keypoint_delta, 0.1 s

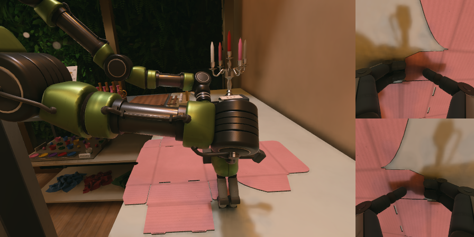R 84 328 390, 1 99 15, -2 15 -99, 30, tips 0 -23 129, 12 24 131, -12 24 131. L 91 327 727, 0 99 -15, -2 -15 -99, 30, tips 0 23 129, 12 -24 131, -12 -24 131. Base. Camera 331, -3 31 95, 100 8 0

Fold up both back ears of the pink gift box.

R500494505498502492498499501t500500500i500500501m500499500 L500494495498502509498499500t500500500i500502500m500500500 B500500500
